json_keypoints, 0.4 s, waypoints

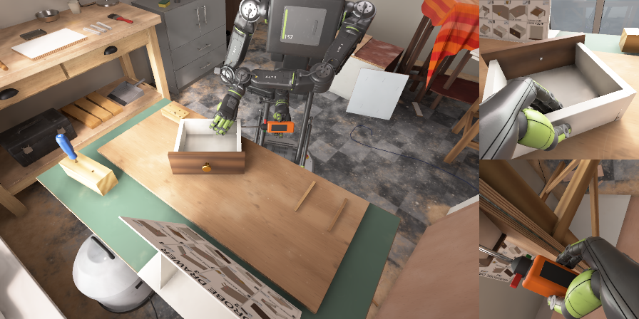R 403 -23 882, 89 5 45, 44 16 -89, 35, tips 10 22 124, 22 71 125, 4 72 125, -10 43 56, -22 42 51. L 468 -284 898, 16 -53 -83, -98 -21 -6, 8, tips 17 -36 124, 20 -60 126, 4 -60 125, -12 -82 123, -30 -88 110. Base. Camera 1245 -4 1594, -65 -14 -74, -22 97 1
{"right": {"points": [295.5, -29.6, 828.4, 390.5, -27.8, 906.8, 414.6, -18.9, 857.9], "thumb": [9.6, 21.6, 123.6], "index": [22.3, 71.4, 124.8], "middle": [3.8, 72.3, 124.8], "ring": [-10.5, 43.1, 55.8], "little": [-22.0, 42.0, 50.7]}, "left": {"points": [448.2, -220.0, 997.2, 454.0, -286.9, 896.8, 481.8, -280.9, 898.4], "thumb": [17.3, -36.2, 124.0], "index": [19.9, -59.6, 126.2], "middle": [3.5, -59.7, 125.4], "ring": [-12.2, -82.5, 122.5], "little": [-29.5, -88.1, 109.7]}, "base": [0.0, 0.0, 0.000]}

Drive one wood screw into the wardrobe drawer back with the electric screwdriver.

{"right": {"points": [300.5, -36.8, 828.3, 397.4, -35.2, 901.9, 415.9, -29.4, 866.3], "thumb": [20.2, 67.5, 102.7], "index": [21.3, 48.2, 117.5], "middle": [4.9, 49.1, 115.8], "ring": [-10.2, 42.8, 55.7], "little": [-21.5, 41.6, 50.9]}, "left": {"points": [452.4, -211.7, 992.7, 462.7, -275.7, 891.3, 482.2, -271.1, 892.3], "thumb": [20.1, -78.3, 98.7], "index": [19.4, -34.7, 114.5], "middle": [4.4, -46.3, 119.2], "ring": [-12.2, -82.6, 122.5], "little": [-29.6, -88.2, 109.9]}, "base": [-0.1, 0.0, 0.000]}
